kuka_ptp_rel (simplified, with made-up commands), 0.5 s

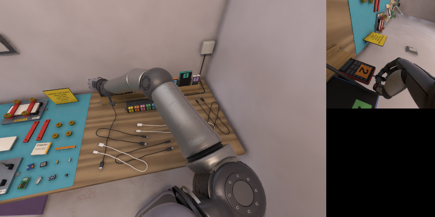R joints 104 10 32 59 6 19 -103, 762 -83 994, 73 -39 -55, 55 82 14, 0, tips 13 31 91, 15 47 94, 5 38 53, -9 36 46. Torso joints 818. Base. Head -35 52. Camera 115 -45 1483, 50 -36 -79, -58 -81 0

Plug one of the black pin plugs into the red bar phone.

PTP_REL {A1 -2.69, A2 -0.67, A3 0.61, A4 -3.51, A5 -1.21, A6 -1.02, A7 0.48}
SET_thumb({thumb_x 0.6, thumb_y 1.1, thumb_z -1.4})
SET_index({index_x 0.3, index_y -1.1, index_z -0.9})
